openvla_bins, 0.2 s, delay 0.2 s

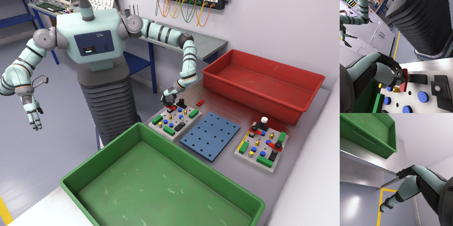R -551 27 873, 3 74 67, 33 63 -71, 81, tips 13 -10 103, 18 89 104, 3 90 105. L -2 -53 1109, 2 74 67, 100 -2 -2, 20, tips 13 -23 104, 20 -55 105, 5 -57 105. Base. Camera 783, -3 -74 -67

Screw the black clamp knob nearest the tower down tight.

128 128 128 128 128 128 255 128 128 128 128 128 128 128 128 128 127 128 129 127 96 99 84 128 131 128 128 126 128 128 126 128 128 128 128
